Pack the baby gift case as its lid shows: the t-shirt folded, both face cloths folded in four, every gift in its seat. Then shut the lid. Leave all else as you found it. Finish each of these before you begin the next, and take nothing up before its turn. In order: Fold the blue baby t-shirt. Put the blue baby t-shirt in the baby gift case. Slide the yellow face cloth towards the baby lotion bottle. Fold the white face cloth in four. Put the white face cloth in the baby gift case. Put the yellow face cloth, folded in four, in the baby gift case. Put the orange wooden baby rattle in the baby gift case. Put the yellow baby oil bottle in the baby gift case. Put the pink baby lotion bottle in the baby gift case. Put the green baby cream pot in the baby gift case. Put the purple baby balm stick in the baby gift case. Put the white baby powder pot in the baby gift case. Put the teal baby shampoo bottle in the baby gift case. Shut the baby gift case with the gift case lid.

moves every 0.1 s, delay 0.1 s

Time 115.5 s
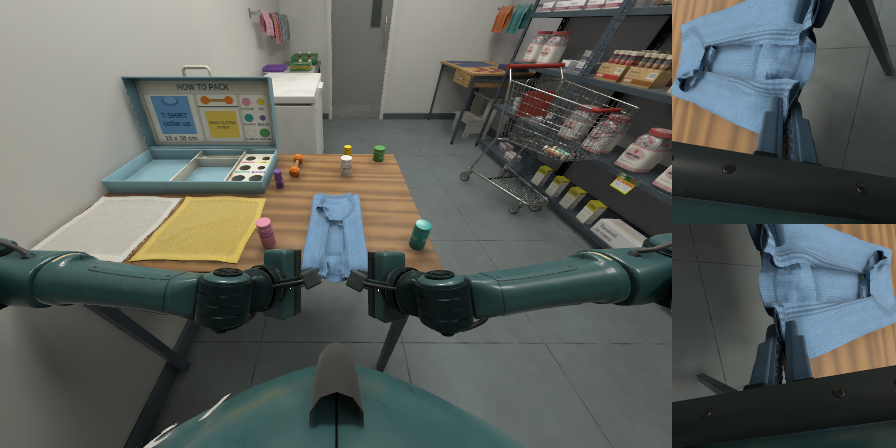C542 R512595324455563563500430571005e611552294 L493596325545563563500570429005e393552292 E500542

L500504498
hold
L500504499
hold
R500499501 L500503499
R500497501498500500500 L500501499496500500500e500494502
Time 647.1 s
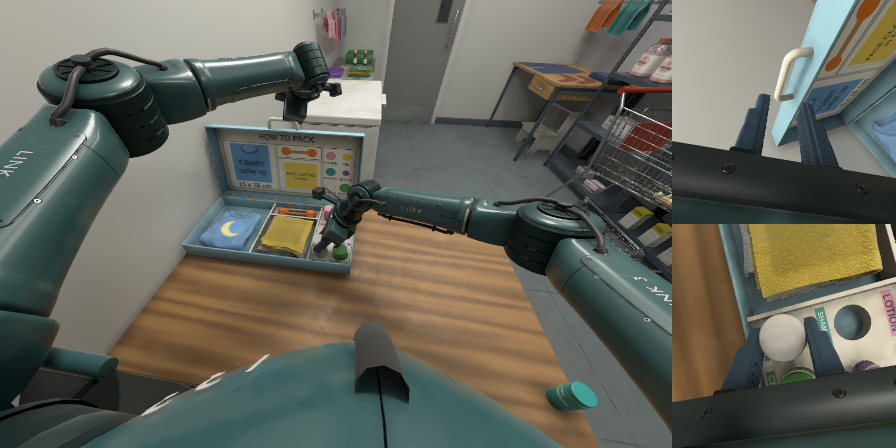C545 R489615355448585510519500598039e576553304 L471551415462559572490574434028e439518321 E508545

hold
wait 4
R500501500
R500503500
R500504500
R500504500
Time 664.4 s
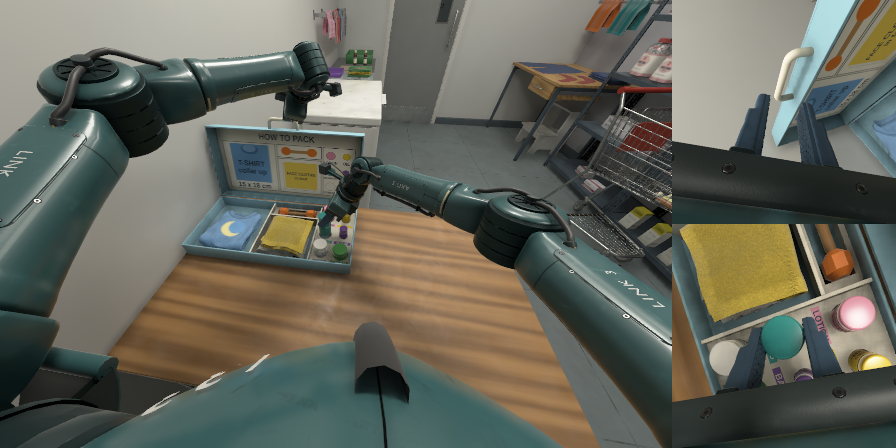C545 R491610373449585514528501596035e564552306 L471550415462559572490574434028e439518321 E508545

R500505500
R500505500
R500505500
R500505500
R500505500
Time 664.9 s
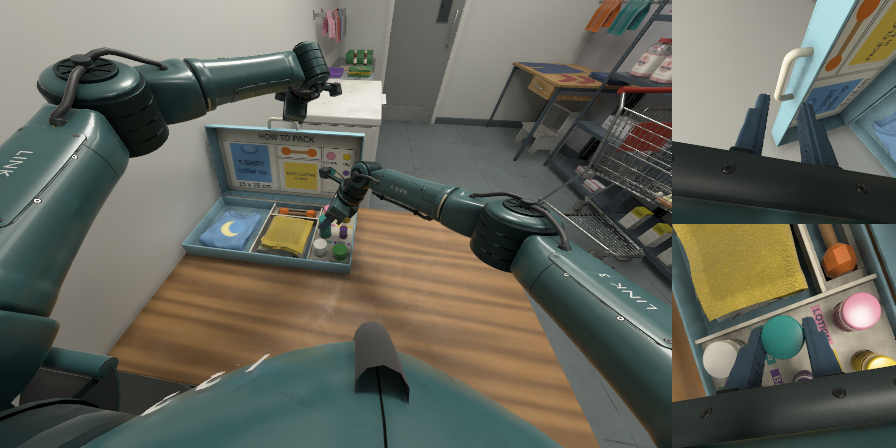C545 R492613373449585514528501596035e564553305 L471550415462559572490574434028e439518321 E508545

R500505499
R500505499
R500505500
R500505500
R499505500
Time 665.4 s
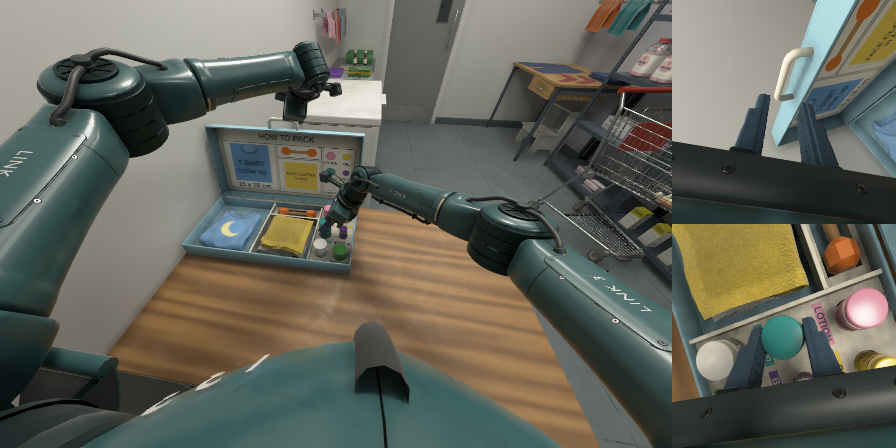C545 R491616373449585514528501596035e563555305 L471550415462559572490574434028e439518321 E508545

R500505500
R500505500
R501506500
R500506500
R500505500
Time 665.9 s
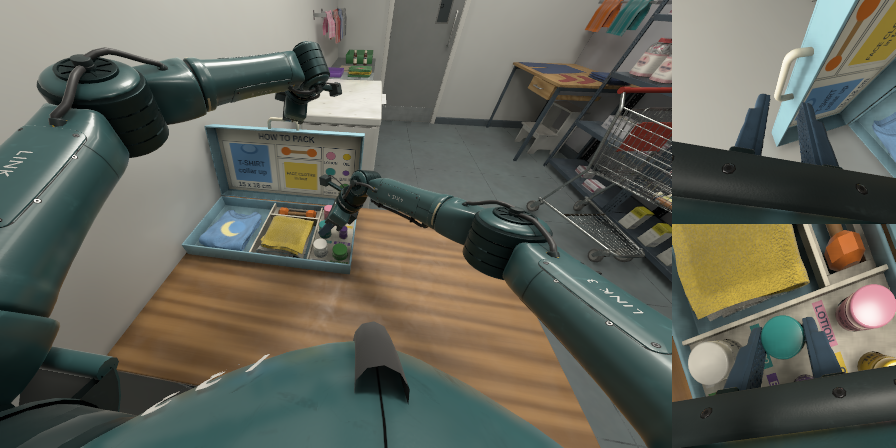C545 R491618373449585514528501596035e562557305 L471550415462559572490574434028e439518321 E508545

R500500500
R500500500500500500506
hold
hold
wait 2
R500500500500500500510
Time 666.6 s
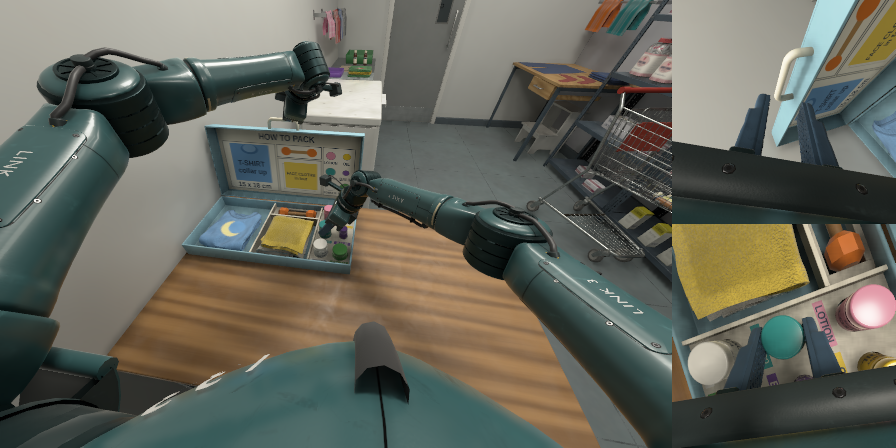C545 R491618373449585514528500596035e562557305 L471550415462559572490574434028e439518321 E508545

R500500500500500500508
hold
hold
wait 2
R500498500
R500495500
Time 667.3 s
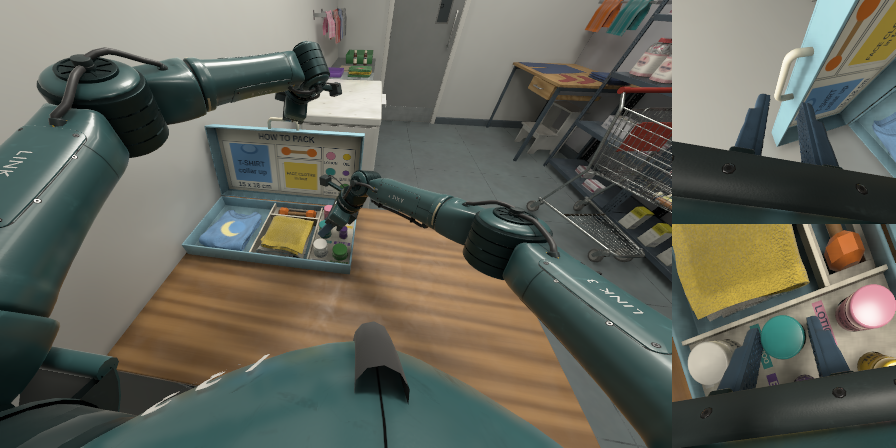C545 R491618373449585514528500596043e562557305 L471550415462559572490574434028e439518321 E508545

R501491500
R502488500
R503485500
R503482499
R506482497
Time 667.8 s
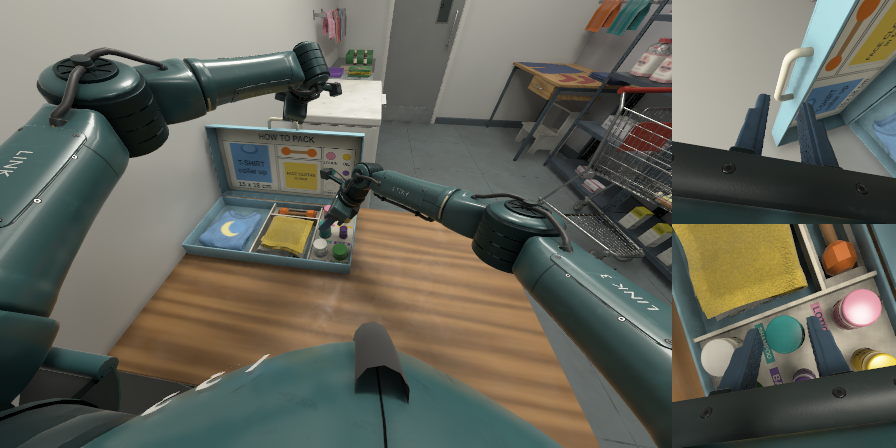C545 R492612373449585514528500596043e564554305 L471550415462559572490574434028e439518321 E508545

R510483496500500500503
R514484494
R516485492500500500503
R517488492
R515491492
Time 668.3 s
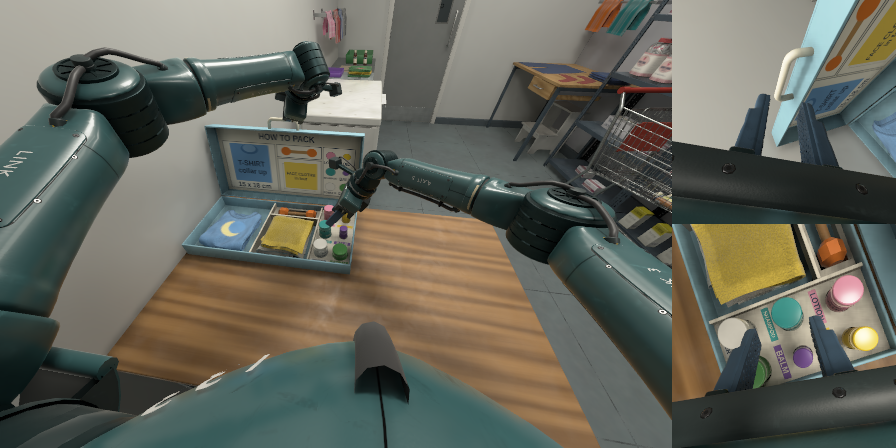C545 R499604370449585515528500596048e575549305 L471550415462559572490574434028e439518321 E508545

R511493494
R507495497
hold
hold
R500500500
hold
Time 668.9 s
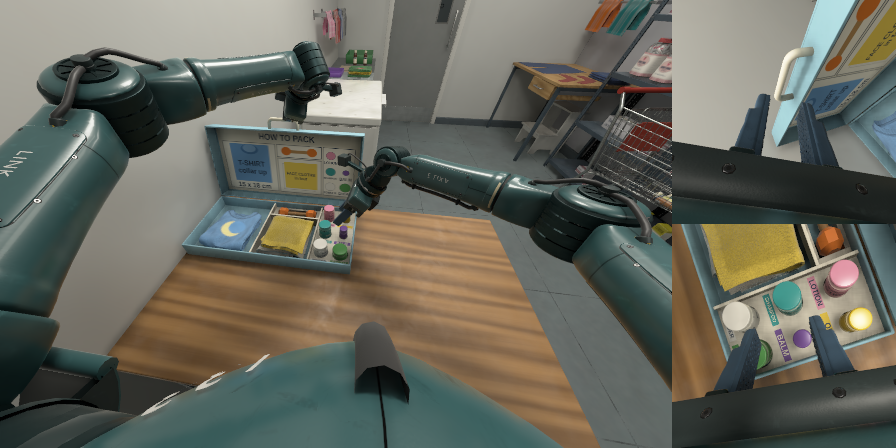C545 R503601368449585515528500596048e582547304 L471550415462559572490574434028e439518321 E508545

R501500499
R503500498
R506499497 L500501501500500500497
R510498495 L499502502
R515497492 L499502503
R520496489 L498503504
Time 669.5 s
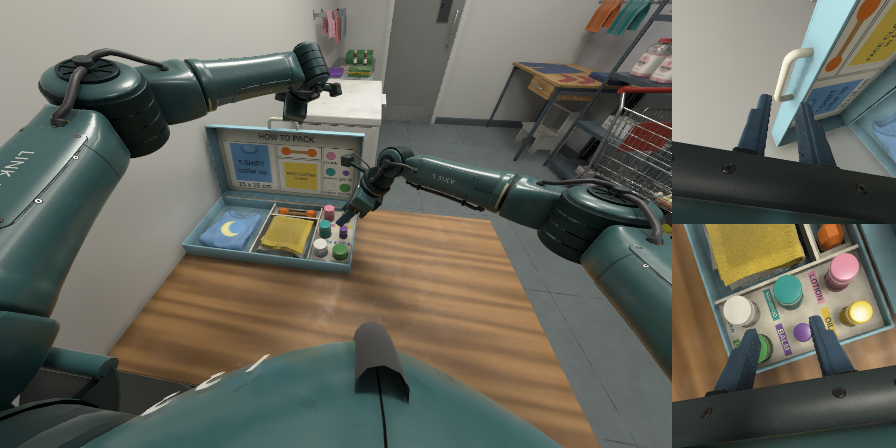C545 R506600366449585515528500596048e585546303 L471551416462559572490574434025e439519321 E508545

R524496486 L498503505
R527495485 L498504506
R528495484500500500503 L499504506
R529495484 L498504505499500500500
R529495484 L498503505
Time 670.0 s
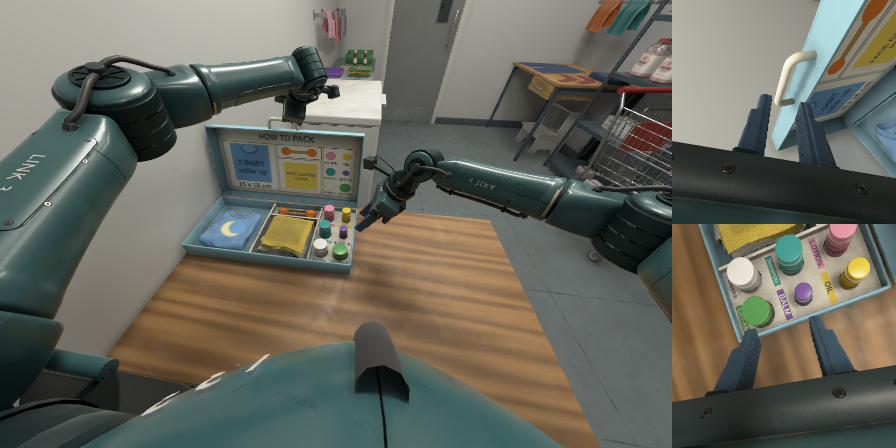C545 R519598359449585515528500596050e599545297 L470553418462559571491574434025e441520322 E508545

R528495484499501500500 L498503505
R527496483499502500500 L498503505
R527497482499503500500 L498503505
R527497482500504500500 L499503504
R527498481500504499500 L499503504
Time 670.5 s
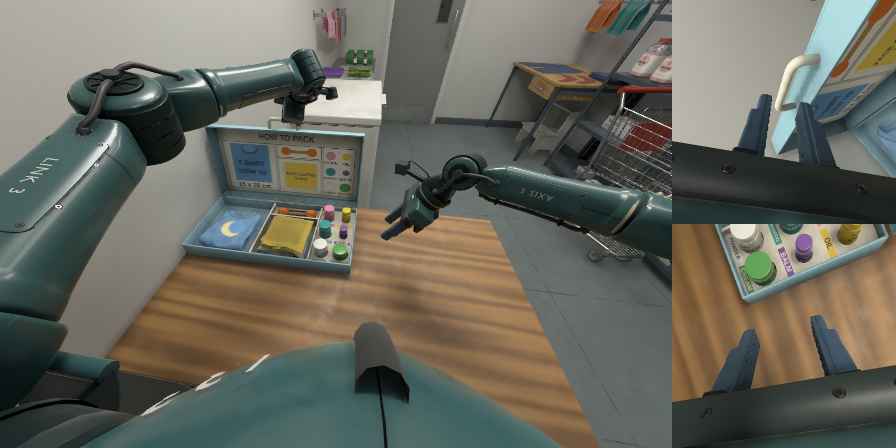C545 R534596350450585516531500595051e613543286 L468554421462559571491574433025e443522322 E508545

R526499480499505499500e521492477 L498502504500500500497
R526499480499506499500 L498502504
R527499480499506499500 L498502504
R527499480499505499500 L499502504
R527499480499505500500 L499503504
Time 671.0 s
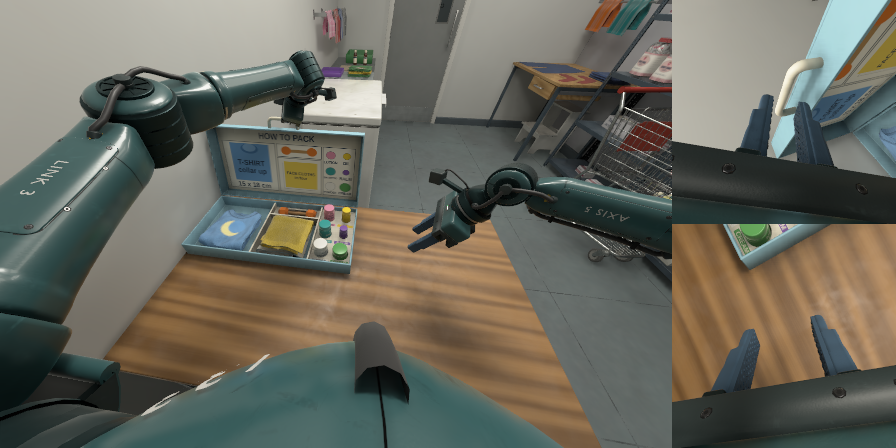C545 R549595340453586521540500591051e625540273 L468555423462560571491574433022e445523323 E508545

R527499480500506500500 L499503503
R526499480500506499500 L498502503499500500500
R525499481499505499500 L498502503
R524499482499504499500 L499502504
R520499484499504499500 L499502503
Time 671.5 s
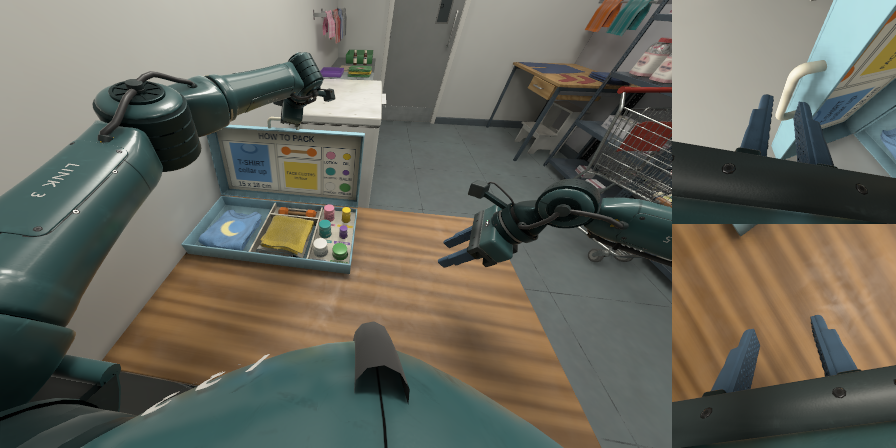C545 R563594329456586525550500587051e633539256 L467557425462560570491573432022e447524323 E508545

R516499488500504500500 L499501502
R511499492 L499501502
R507500495500501500500
R504500497
hold
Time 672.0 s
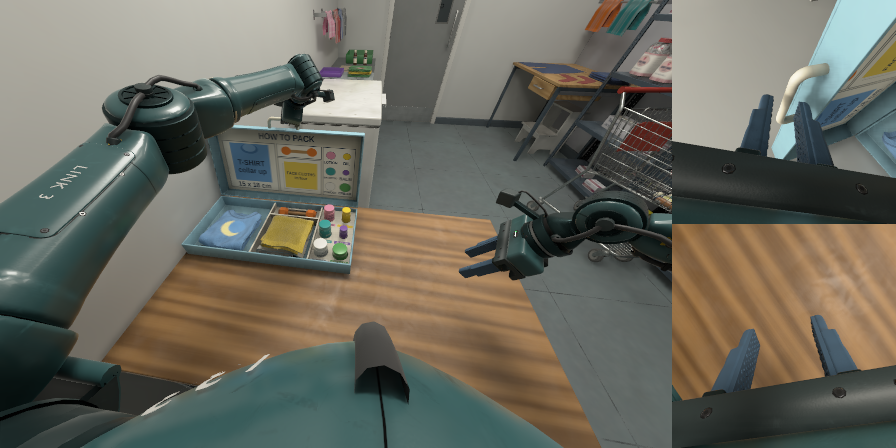C545 R571594323458586527554500584051e636538246 L467557426462560570491573432022e449525323 E508545

hold
hold
L499501500
L499501501
L499502502
L499503503
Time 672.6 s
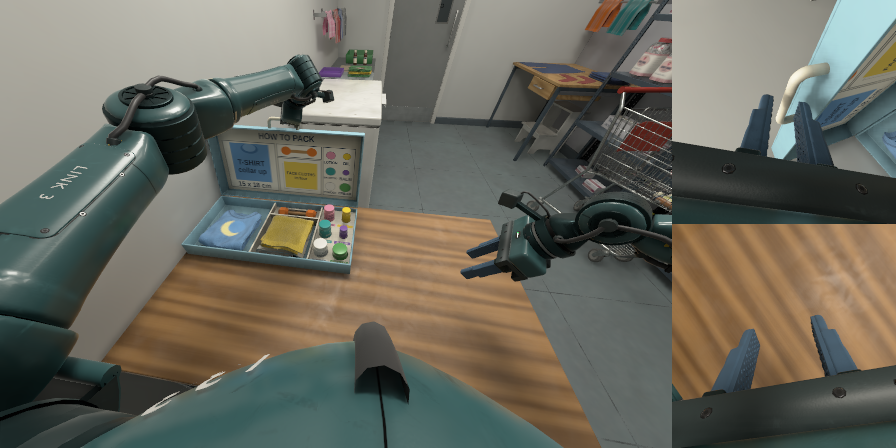C545 R571594323458586527554500584051e636538246 L466558427462560570491573432022e449525323 E508545

L498504503
L498503503
L498503503
L498503503
L498504503
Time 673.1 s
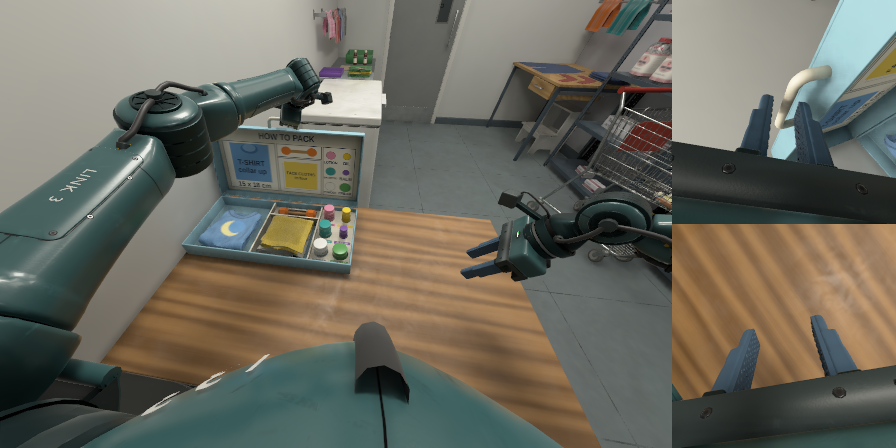C545 R571594323458586527554500584051e636538246 L465559428462560570491573432022e450527323 E508545

L498503503
L498503503
L498503503
L498503503
L499503502
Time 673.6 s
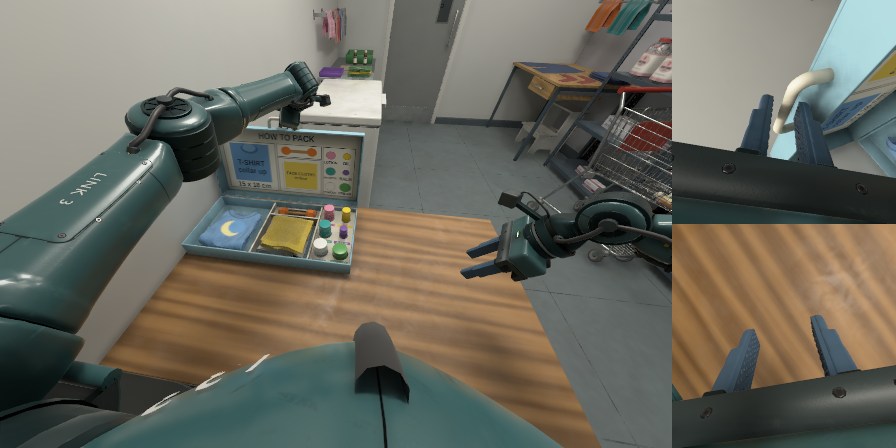C545 R571594323458586527554500584051e636538246 L464561430462560570491573432022e452528323 E508545

hold
hold
hold
L500500500500500500497
hold
L499500500500500500497
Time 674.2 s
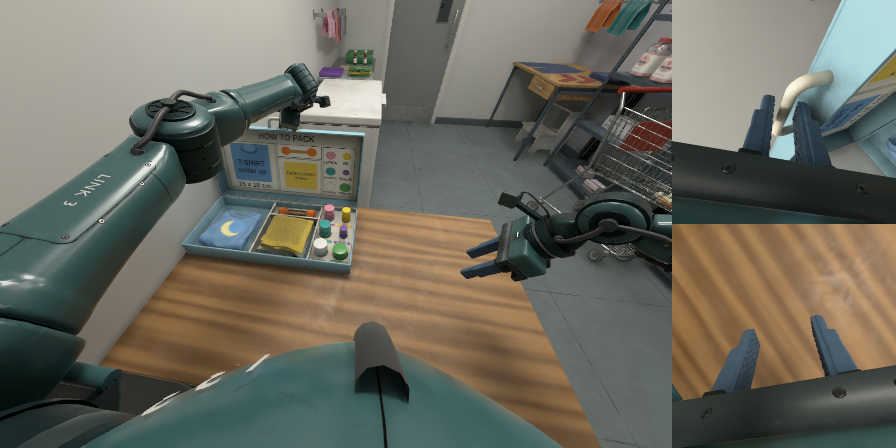C545 R571594323458586527554500584051e636538246 L464562430462560570491573432019e453529323 E508545

hold
L500499500500500500497
hold
L501500500500501500497
hold
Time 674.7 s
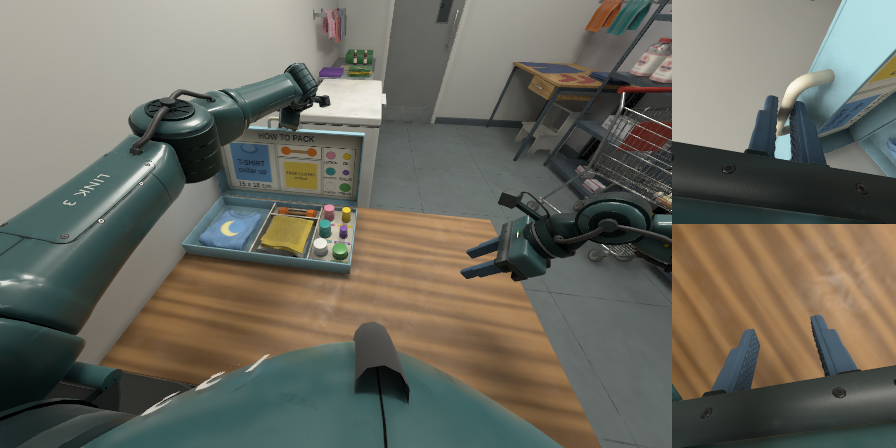C545 R571594323458586527554500584051e636538246 L464562430462560570491573432011e453529323 E508545

L500500501500500500497
hold
hold
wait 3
L499499500
L499499499
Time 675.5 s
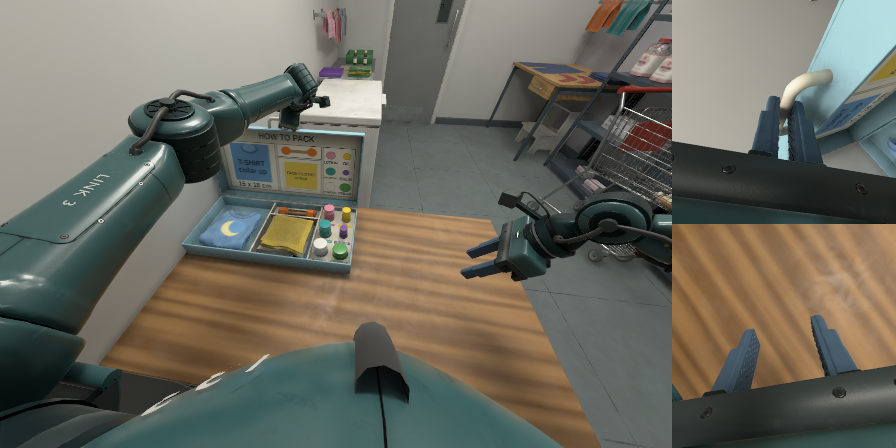C545 R571594323458586527554500584051e636538246 L464562430463560570490573432010e453529323 E508545

L499498497
R500500500 L499498494
L499497493
L499497492
L499497491
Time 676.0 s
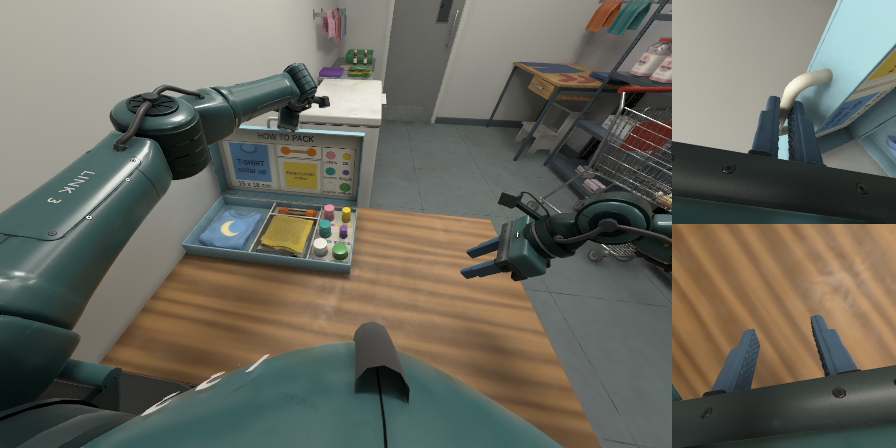C545 R571594323458586527554500584051e636538246 L463561428463560571490573433010e448527323 E508545

L498496489
L498496488
L498496487
L498496485
L498496484
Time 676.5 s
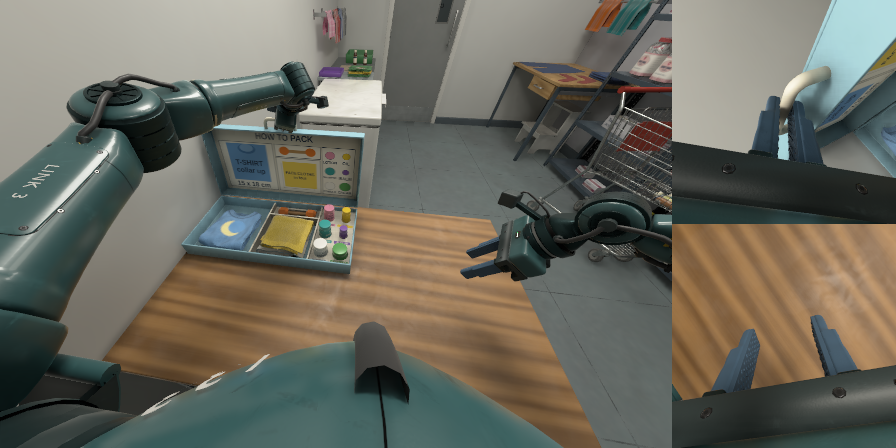C545 R571594323458586527554500584051e636538246 L463560423462560571489573433010e439524322 E508545

L498496483
L498497483
L498497483
L498498482
L498498482
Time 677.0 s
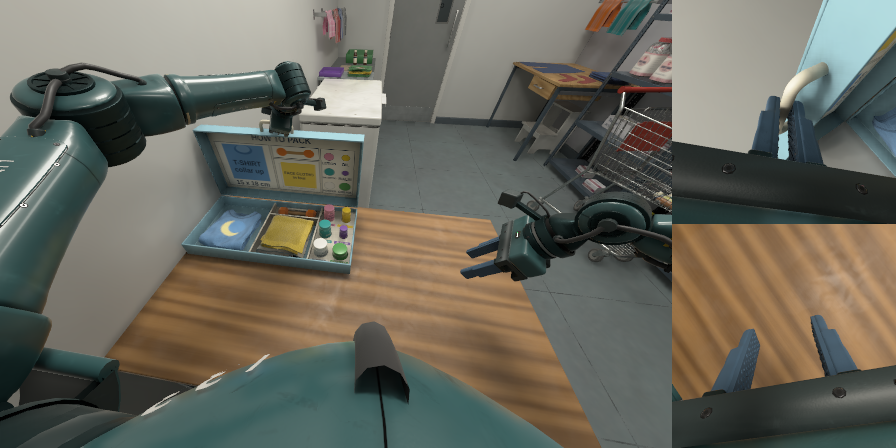C545 R571594323458586527554500584051e636538246 L461558414462560571489573433010e430521320 E508545

L498499483
L499499483
L499500482
L499500482
L499501482
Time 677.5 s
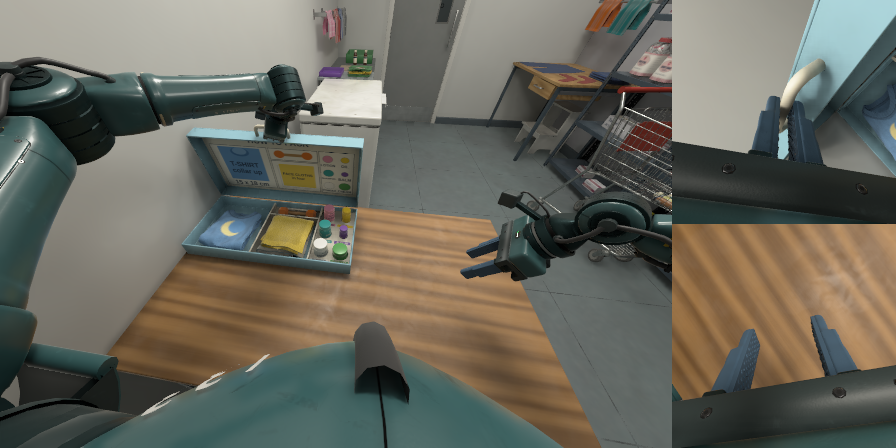C545 R571594323458586527554500584051e636538246 L460558405462560571490573433010e422519318 E508545

L499501482
L499502482
L499502483
L499503483
L499504483
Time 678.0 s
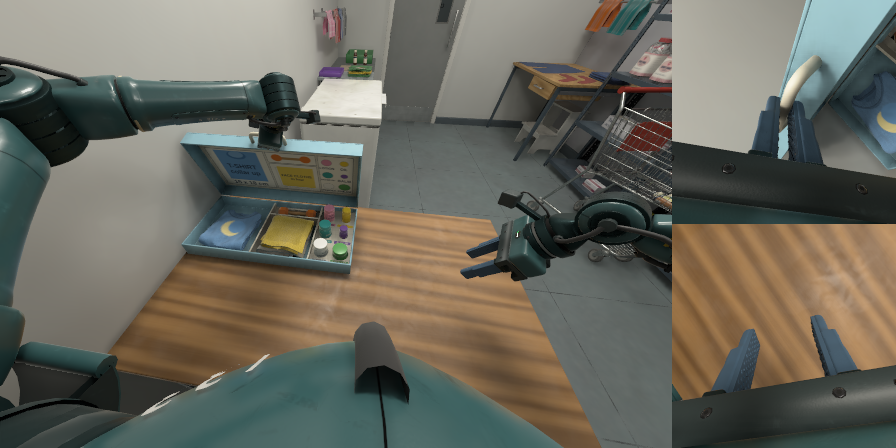C545 R571594323458586527554500584051e636538246 L459559395462560571490573433010e416519315 E508545

L500504483
L500504485
L500504487
L501503490
L501502494
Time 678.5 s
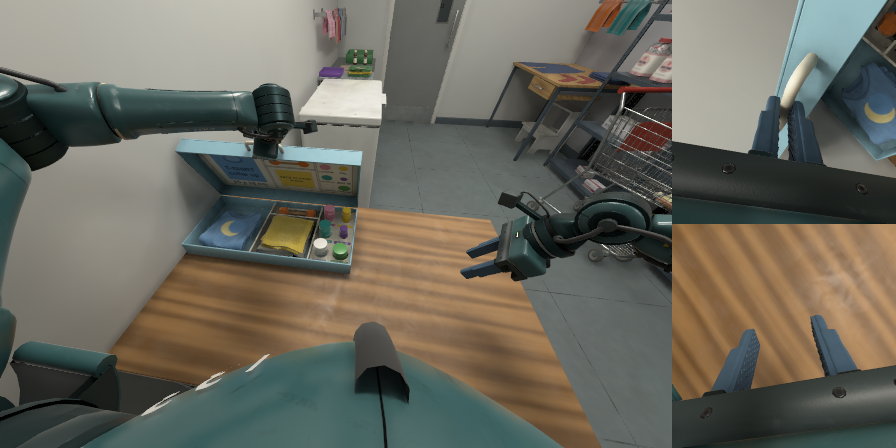C545 R571594323458586527554500584051e636538246 L457561388462560571490573433010e412519313 E508545

L502501497
hold
L502500499
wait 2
L502500498
L502501496
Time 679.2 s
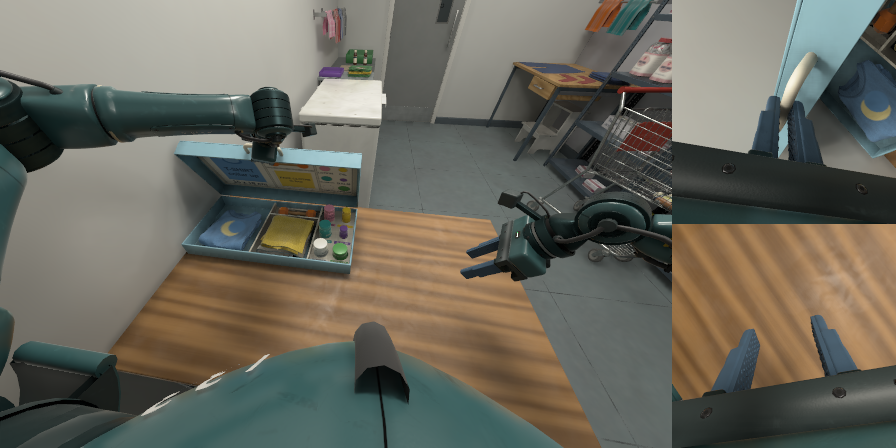C545 R571594323458586527554500584051e636538246 L457561386462560571490573433010e411519313 E508545

L501502494499501499500
L501503492
L501505489
L501506487
L500507486
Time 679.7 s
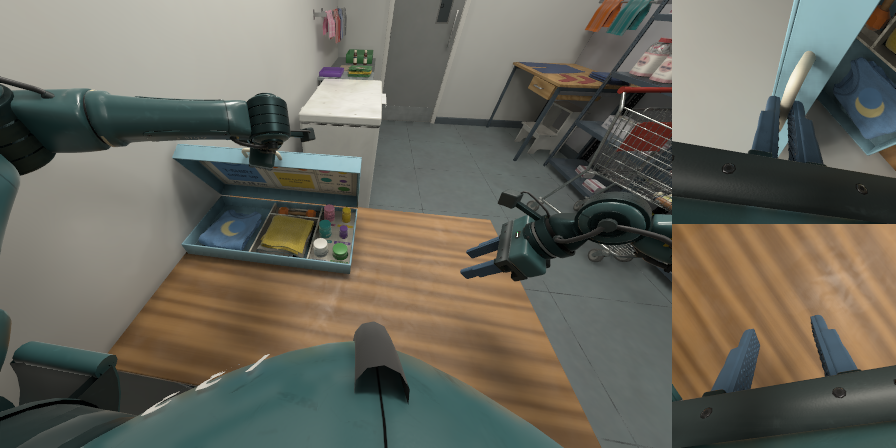C545 R571594323458586527554500584051e637538246 L457563382463560571490573433010e409520312 E508545

L500508485e495499497
L500509484
L500509485
L500510485
L500510485
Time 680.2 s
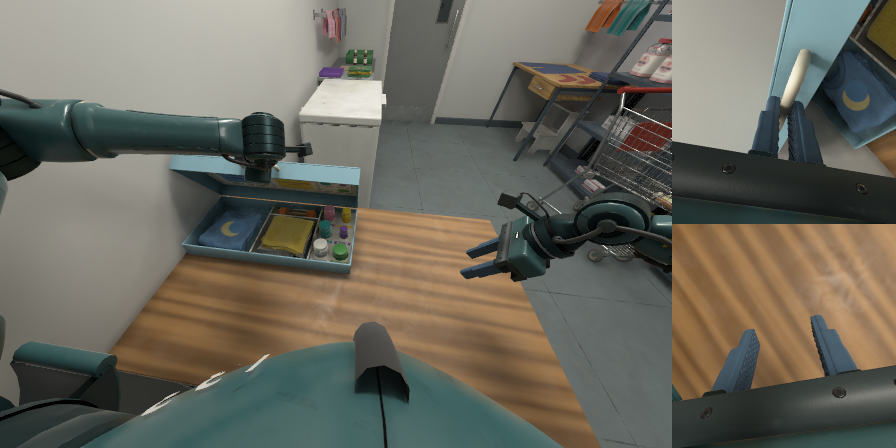C545 R571594323458586527554500584051e637538246 L455567374463560571490573433010e406521310 E508545

L500511485
L500511486
L500512486
L500512487
L500513487
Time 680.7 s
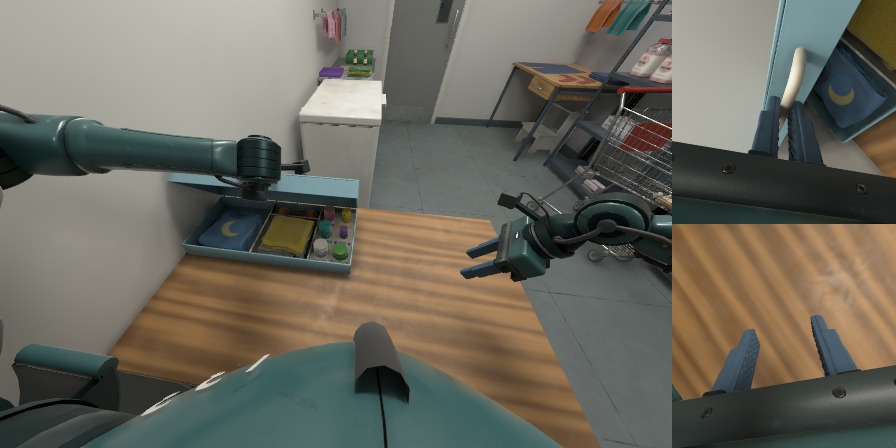C545 R571594323458586527554500584051e637538246 L454573367463560571490573433010e404523309 E508545

L500513487
L500514488
L500514488
L500514488
L501514489
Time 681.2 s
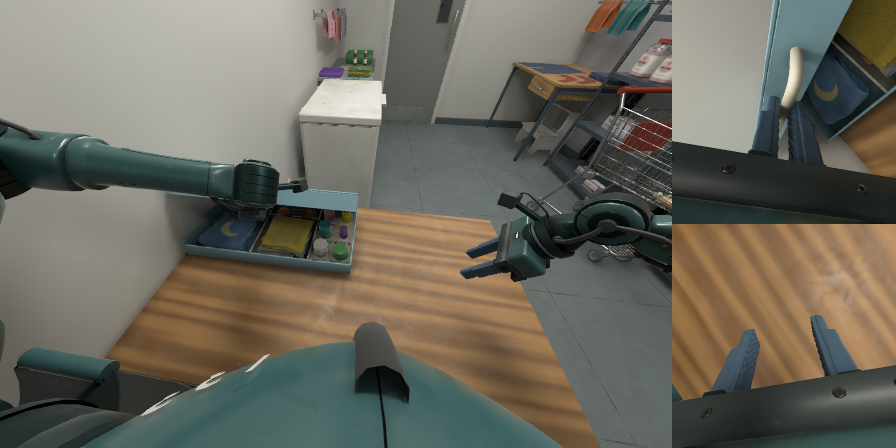C545 R571594323458586527554500584051e636538246 L453579360463560571490573433010e402526309 E508545

L501514489499501500500
L501515489
L500516490
L500515490
L500516491
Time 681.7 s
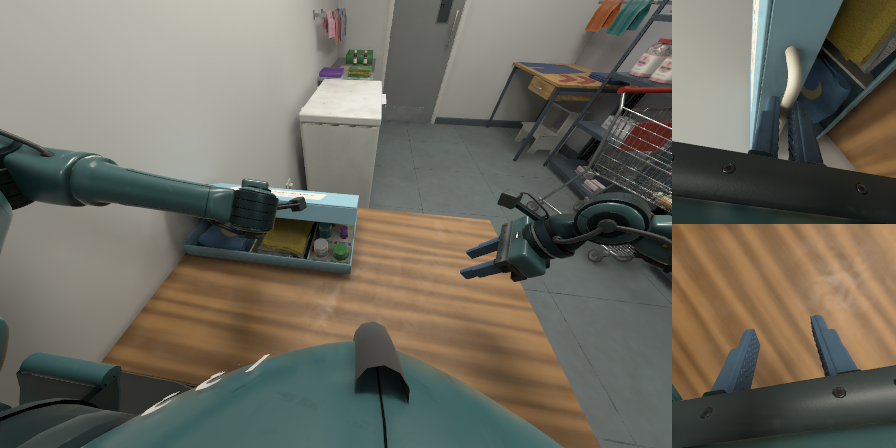C545 R571594323458586527554500584051e636538246 L453586355463560571491573433010e401530308 E508545

L500516491
L500516492
L500515493
L500514493e502504502
L500514494e504504503
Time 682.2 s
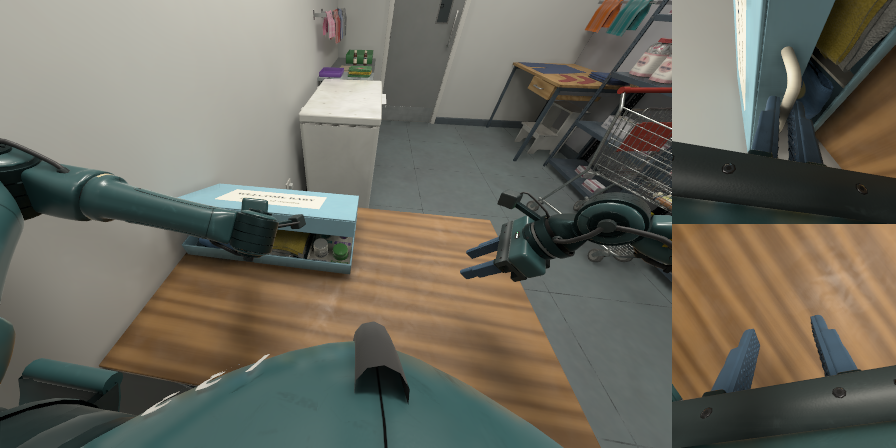C545 R571594323458586527554500584051e636538246 L452594350464561571491573432010e401534309 E508545

L500513495
L500512495
L501510496
L501508497
L501505498
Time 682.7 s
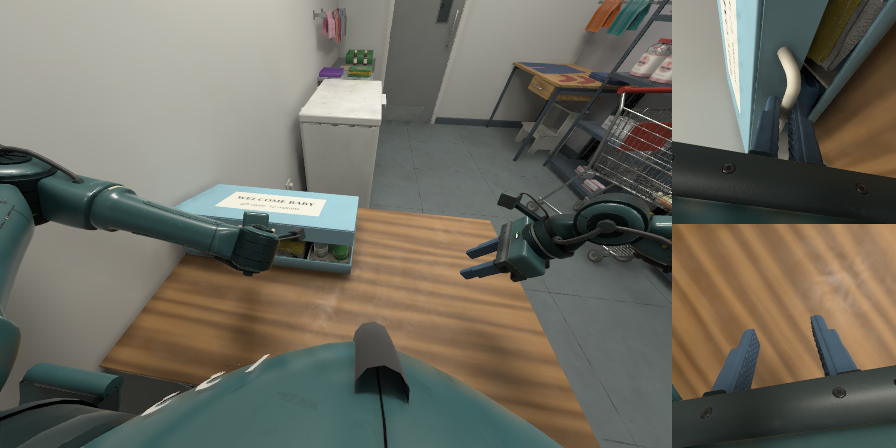C545 R571594323458586527554500584051e637538246 L452600348464561571491573432010e402537309 E508545

L501504499
hold
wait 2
L501501500
L501502500
L500503499
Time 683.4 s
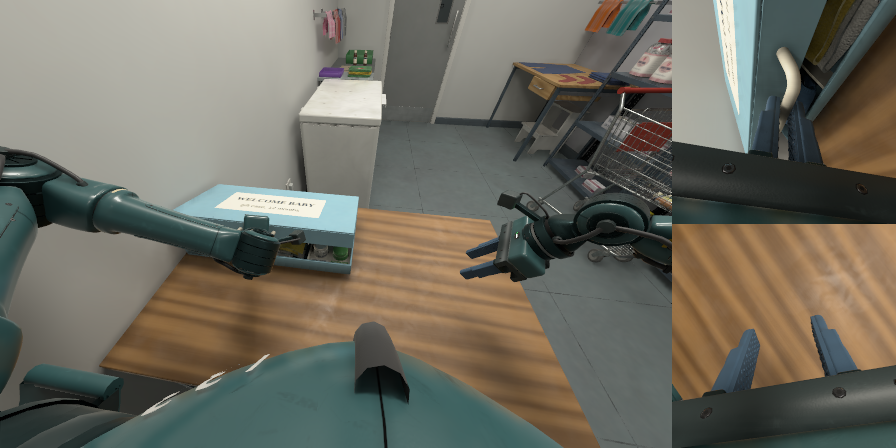C545 R571594323458586527554500584051e636538246 L452601347464561571491573432010e402538309 E508545

L500504499
L500506498499500501500
L500506498499500502500
L500505499
L500505499
